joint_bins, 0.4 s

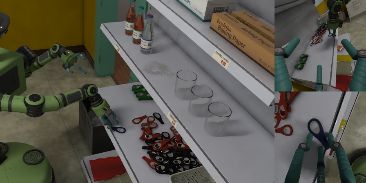R joints 85 -18 -89 45 -123 69 70, 624 165 726, 55 10 -83, 2 -99 -10, 41. L joints -37 24 70 141 112 -58 137, 334 351 882, 90 -42 -7, -43 -90 -11, 102. Torso joints 491. Camera 1148 -1091 1896, -25 78 -57, 93 37 9

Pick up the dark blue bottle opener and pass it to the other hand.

127 124 130 126 126 133 151 104 128 128 128 128 128 128 128 255 128
